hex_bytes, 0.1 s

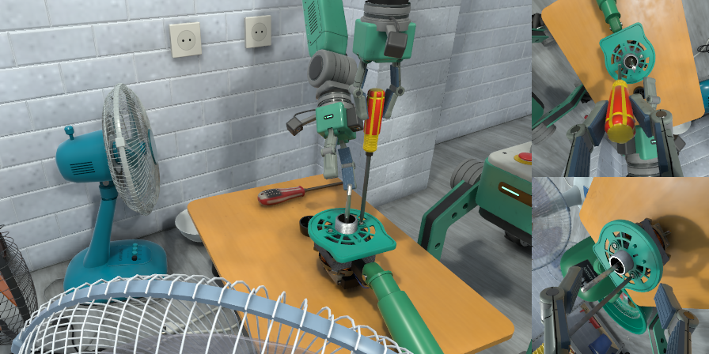R 132 378 710, 3 71 -70, 50 60 63, 81. L 167 234 669, -1 100 0, -98 -1 -18, 24. Base. Camera 788, 0 46 89, 100 0 0

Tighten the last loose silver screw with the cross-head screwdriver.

8008008008008008004E58008008008077FAAB4FFF800800800
